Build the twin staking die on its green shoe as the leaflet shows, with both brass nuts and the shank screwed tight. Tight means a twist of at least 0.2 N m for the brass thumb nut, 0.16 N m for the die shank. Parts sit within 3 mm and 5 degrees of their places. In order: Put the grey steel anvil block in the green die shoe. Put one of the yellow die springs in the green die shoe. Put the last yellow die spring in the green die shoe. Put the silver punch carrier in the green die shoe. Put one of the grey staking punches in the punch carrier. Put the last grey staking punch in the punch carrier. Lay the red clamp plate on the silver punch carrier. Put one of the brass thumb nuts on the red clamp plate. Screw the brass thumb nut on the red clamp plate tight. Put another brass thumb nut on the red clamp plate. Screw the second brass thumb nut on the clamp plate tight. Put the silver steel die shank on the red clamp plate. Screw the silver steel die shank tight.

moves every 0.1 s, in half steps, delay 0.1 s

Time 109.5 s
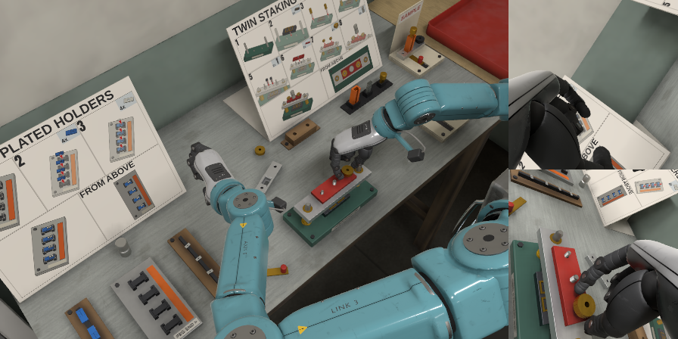C554 R544725410500600500400500509004t500532624i531559625m507544573e633698433 L467711395458584535534550421026t516482606i516424608m506457574e495659289

Rt509506500i495492498
Rt508505499i495493497
Rt509505499i495494497
Ri494494497
Rt510505498i494494497
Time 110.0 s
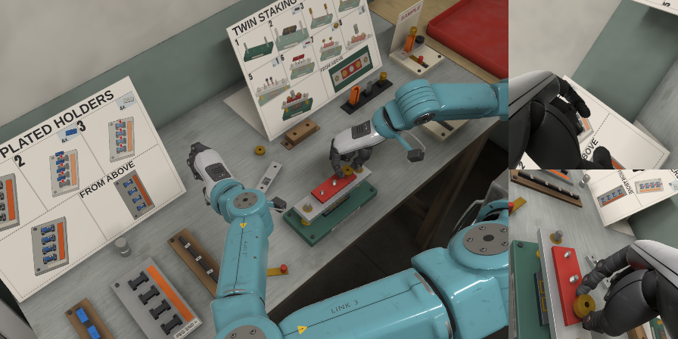C554 R544725410500600500400500509003t504533624i527558625m507544573e633698433 L467711395458584535534550420026t516482606i516424608m506457574e495659289

Rt511506498i494494497
Rt511507497i494493497
Rt511508497i495492497
Ri496491497
Rt504499500i497501500
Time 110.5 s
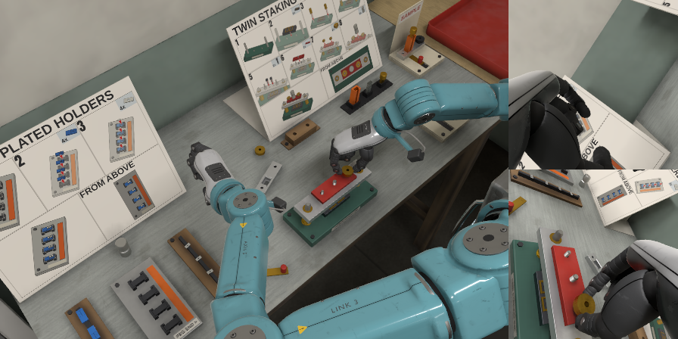C554 R544726410500600500400500509010t512529624i518562625m507544573e633698433 L467711395458584535534550420026t516482606i516424608m506457574e495659289

Rt502496500i498504500
Rt501495500i500506500
Rt497497500i503504500
Rt491500500i509501500
Rt486504500i513496500
